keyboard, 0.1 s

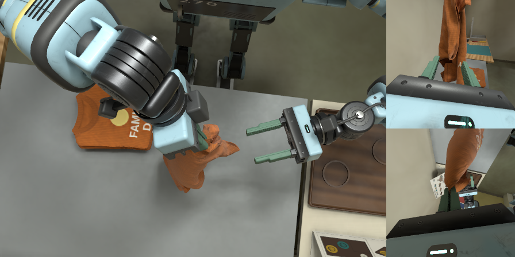R 12 601 48, 38 87 -32, -12 39 91, 3. L 136 796 55, -97 5 -24, -22 27 94, 54. Base. Camera 2002, 0 99 11, 100 0 0

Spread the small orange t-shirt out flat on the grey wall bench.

R> x2 L> a10 f1 s3
